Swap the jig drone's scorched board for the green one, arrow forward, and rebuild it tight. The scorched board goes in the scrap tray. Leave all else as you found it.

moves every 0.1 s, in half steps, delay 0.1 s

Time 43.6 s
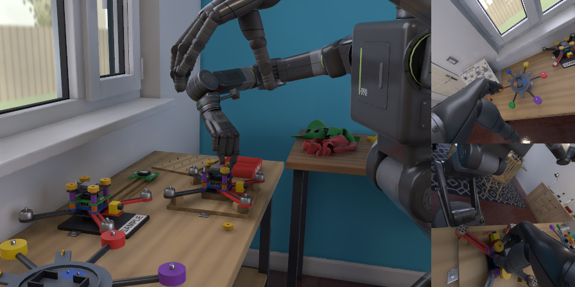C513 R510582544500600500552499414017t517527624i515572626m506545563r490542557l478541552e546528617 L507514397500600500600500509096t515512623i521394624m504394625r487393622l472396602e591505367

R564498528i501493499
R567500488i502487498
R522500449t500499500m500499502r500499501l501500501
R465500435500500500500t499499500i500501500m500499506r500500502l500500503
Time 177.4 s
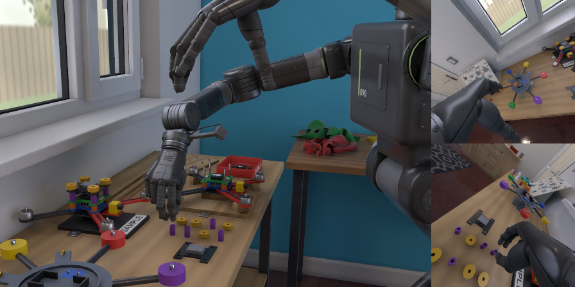C513 R481595482500600499475499403020t516530623i523565625m506566625r490540565l478539559e522532572 L507514397501600500600499509096t515512623i521394624m504394625r487393622l472396602e591505367

Rm500501500
Rt500499501
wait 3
R502506503t500504499i500498499m500498499
R504514502t501509498i500495499m500496499r500500498l501501499
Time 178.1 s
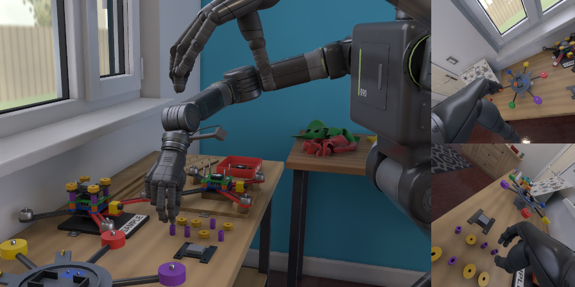C513 R480595482500600500475500403026t515527625i523567626m506567625r490540566l478538560e522533572 L507514397501600500600499509096t515512623i521394624m504394625r487393622l472396602e591505367

R504524502t500504500i500498500m500499500r500501500l501501500
R503526501t500507498i500497499m500497499r500500499l500501499
R503524501t499496501i500502501m500501501r500500501l500500501
R502518499
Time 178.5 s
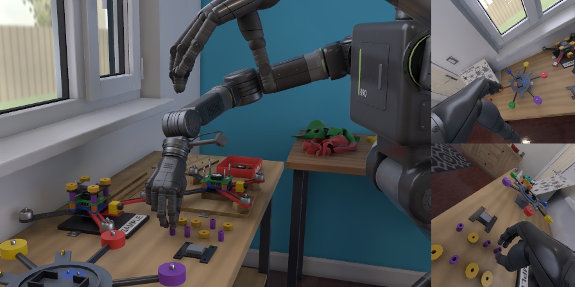C513 R481600482500600500475500403014t515534623i523563624m506564624r490540565l479540559e523535571 L507514397501600500600499509096t515512623i521394624m504394625r487393622l472396602e591505367

Ri500502501
hold
hold
hold
R502498503
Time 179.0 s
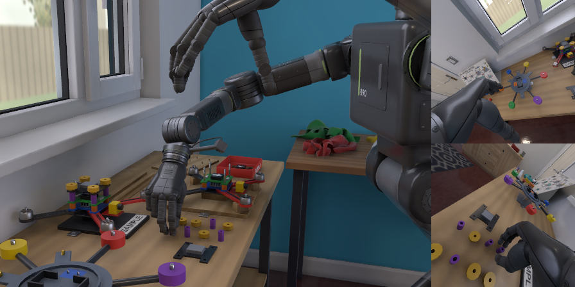C513 R481602482500600500475500403022t515529624i523566626m506566626r490540566l479539560e523536571 L507514397501600500600499509096t515512623i521394624m504394625r487393622l472396602e591505367

Rt500506500i500494500m500494500
hold
Rt500506500i500493500m500494500
Rt500505500i500493500m500494500
Rt500505500i500493500m500494500
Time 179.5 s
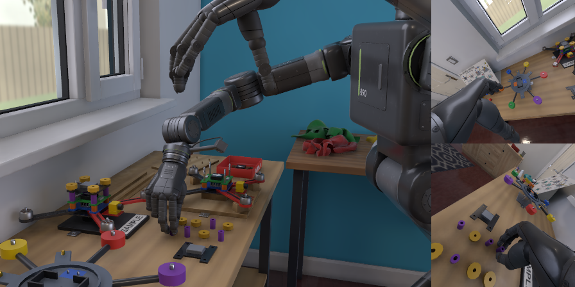C513 R481602482500600500475500403009t515535625i524559626m506559626r490540566l479539560e523536571 L507514397501600500600499509096t515512623i521394624m504394625r487393622l472396602e591505367

Rt500500499i500494499m500494499
Rt501505498i499497498m500498498
Rt502511497i499496498m500497498r500500498l500500498
Rt502517495i499495498m499496497r500500497
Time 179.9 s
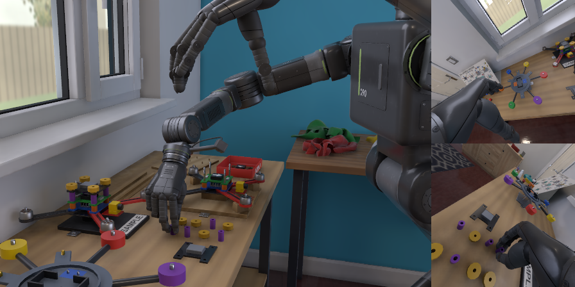C513 R481602482500600500475500403005t514535624i524555626m506556625r490540566l479539560e523536571 L507514397501600500600499509096t515512623i521394624m504394625r487393622l472396602e591505367

Rt502515495m499495497r500500497l501500497
R501488502i498492497m499493497r500500497
R501470502501500502500m500493497r500500497l501501497e495480503
R503442505501494502500t501512496i497491497r500500497e492464509
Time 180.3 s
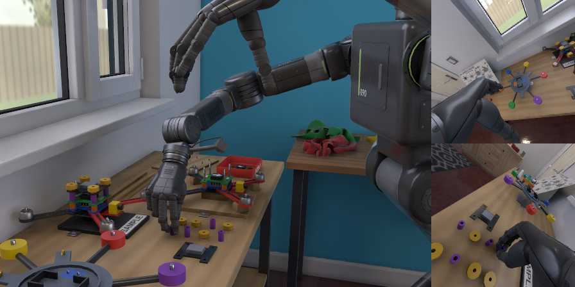C513 R481602482500600500475500403002t515538624i525556626m506556625r490540563l479539557e523536571 L507514397501600500600499509096t515512623i521394624m504394625r487393622l472396602e591505367

R504418511500484500500e491458517
R511410531500472500500r500501497l500500498e497464531
R519416563500464500500e504468553
R530432593500458500500e516478573
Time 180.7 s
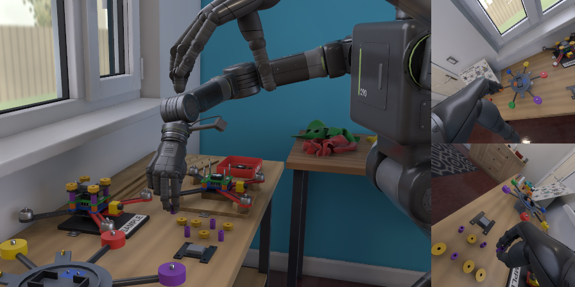C513 R482586486500600500488500401003t514538624i524555626m506556625r490541559l479540554e522527578 L507514396501600500600499509096t515512623i521394624m504394625r487393622l472396602e591505367

R535454616499454498500t502513496r499501498l500501498e524486583
R540470627499450498500
R538474628499450498500
R537476619502454499500m500494498r500501499l500501499
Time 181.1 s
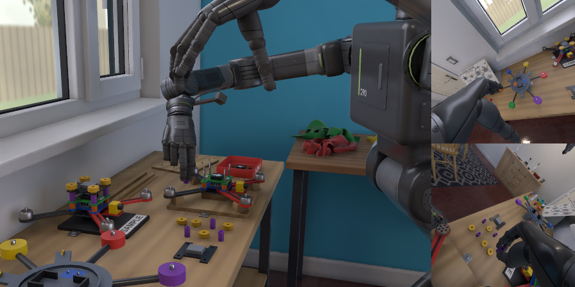C513 R488578505499600500515500401003t514538624i524555626m506556625r490542557l478541552e526525591 L507514397501600500600499509096t515512623i521394624m504394625r487393622l472396602e591505367

R534482605502460499500
R529490587502466499500e524488542
R522498571501474497500
R515502551501482497500
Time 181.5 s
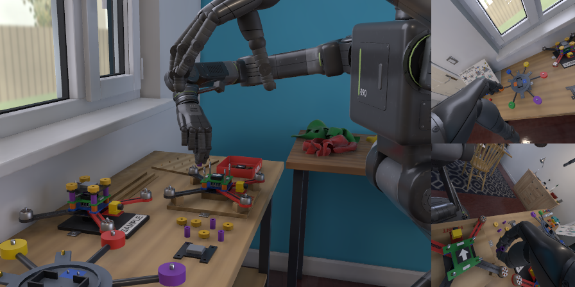C513 R495574527499600500544500410003t514538624i524555626m506556626r490542556l478542551e533524604 L507514397501600500600499509096t515512623i521394624m504394625r487393622l472396602e591505367

R511508531500488500500
R506508515500494500500
R503506505
R501502502
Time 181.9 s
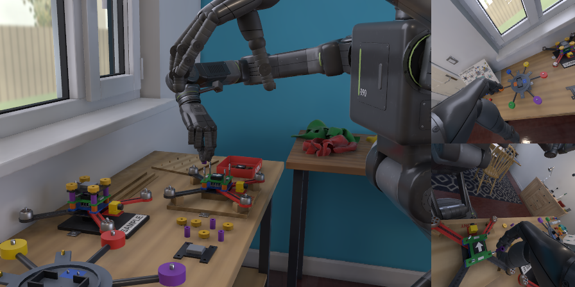C513 R496576533500600500550500414003t514538624i524555626m506556626r490542556l478542551e535524606 L507514397501600500600499509096t515512623i521394624m504394625r487393622l472396602e591505367

hold
hold
hold
R504500502
R504502502
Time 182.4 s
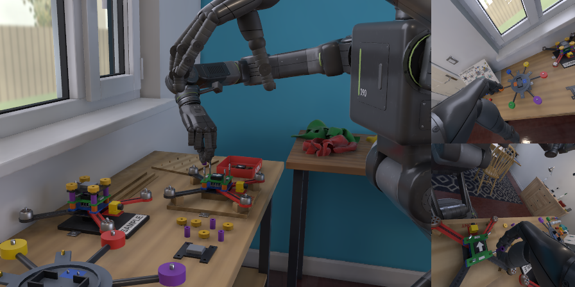C513 R496576533500600500550500414003t514538624i524555626m506556626r490542556l478542551e535524606 L507514397501600500600499509096t515512623i521394624m504394625r487393622l472396602e591505367

R504506502
R501508502
R501510502
R501510502
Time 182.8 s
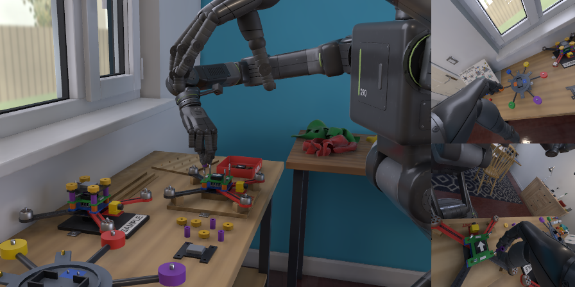C513 R496578533500600500550500414003t514538624i524555626m506556626r490542556l478542551e535525606 L507514397501600500600499509096t515512623i521394624m504394625r487393622l472396602e591505367

R501506502
R501502502
hold
hold
hold
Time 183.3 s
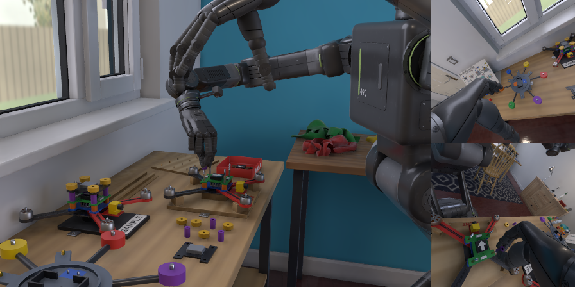C513 R496579533500600500550500414003t514538624i524555626m506556626r490542556l478542551e535526606 L507514397501600500600499509096t515512623i521394624m504394625r487393622l472396602e591505367

R503504501
R501510502
R501520502
R501524502
R503526501
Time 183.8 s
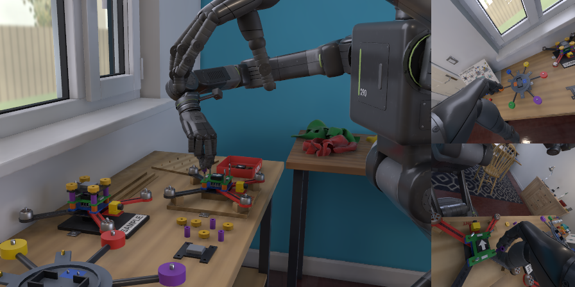C513 R496582533500600500550500414003t514538624i524555626m506556626r490542556l478542551e535527605 L507514397501600500600499509096t515512623i521394624m504394625r487393622l472396602e591505367

R501524502
R501518502
R501512502
hold
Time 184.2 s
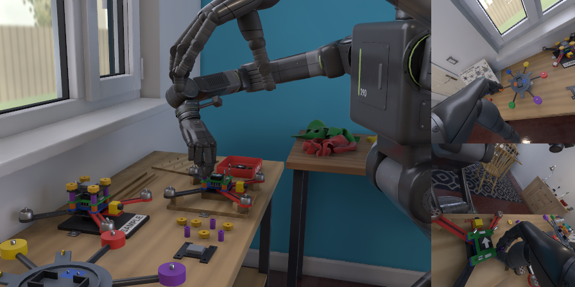C513 R496586533500600500550500414003t514538624i524555626m506556626r490542556l478542551e535529605 L507514397501600500600499509096t515512623i521394624m504394625r487393622l472396602e591505367

R503500501
hold
hold
R501498502
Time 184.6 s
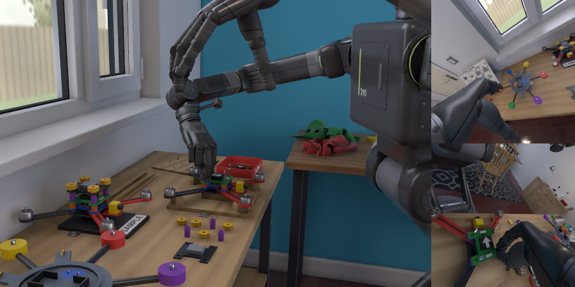C513 R496587533500600500550500414003t514537624i524555626m506556626r490542556l478542551e535530605 L507514397501600500600499509096t515512623i521394624m504394625r487393622l472396602e591505367

R501498502500498500500t501507498i499496499m500497499
R501498502500496500500t500499500i500499500m500499500
Ri500501500m500501500
R501498502500500500500t500499500i500502500m500502500
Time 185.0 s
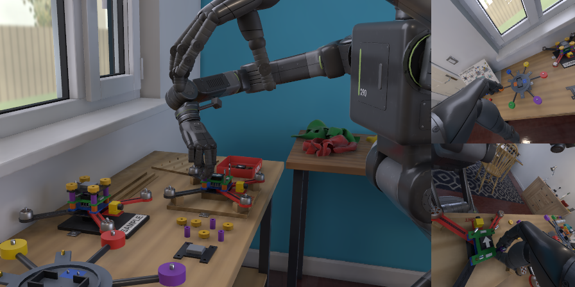C513 R496587533500600500552500414006t514535625i524556626m506556626r490542556l478542551e535530604 L507514397501600500600499509096t515512623i521394624m504394625r487393622l472396602e591505367

R501488502500502500500t500499500i500502500m500503500
R503472501t500498500i499503500m500503500
R502452499500502500500t500492499i499509499m500508499r500500503l500499503e500474509
R502440499500504500500t501492499i500510499m500509499r500499504
